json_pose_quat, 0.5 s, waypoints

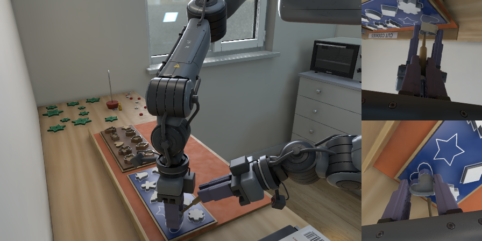R 523 32 49, 0 0 -100, -66 -75 0, 38. L 466 72 117, 67 -58 -46, 66 75 1, 11. Base. Camera 744 485 499, -44 -81 -39, -88 48 -3
{"right": {"position": [0.523, 0.032, 0.049], "rotation": [0.001, 0.936, -0.351, -0.002], "gripper": 0.038}, "left": {"position": [0.466, 0.072, 0.117], "rotation": [0.486, 0.302, 0.800, -0.180], "gripper": 0.011}, "base": [0.000, 0.000, 0.000]}

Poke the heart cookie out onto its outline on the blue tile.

{"right": {"position": [0.524, 0.031, 0.045], "rotation": [-0.002, 0.936, -0.351, -0.001], "gripper": 0.028}, "left": {"position": [0.468, 0.069, 0.112], "rotation": [0.486, 0.303, 0.800, -0.180], "gripper": 0.000}}
